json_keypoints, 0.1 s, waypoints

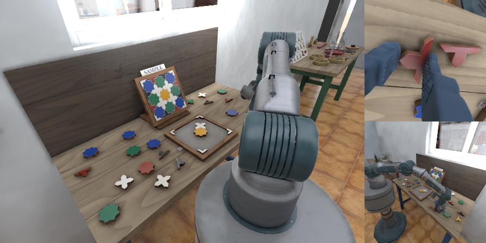R 549 -446 31, -8 23 -97, -34 91 24, 33. Base. Camera -172 272 611, 78 -31 -55, -40 -92 -4
{"arm": {"points": [558.6, -473.6, 147.7, 557.5, -470.2, 24.9, 539.6, -422.0, 37.8]}, "base": [0.0, 0.0, 0.000]}

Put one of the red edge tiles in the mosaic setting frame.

{"arm": {"points": [554.0, -460.7, 167.6, 550.8, -452.7, 46.0, 535.8, -413.2, 56.8]}, "base": [0.4, 0.5, 0.000]}
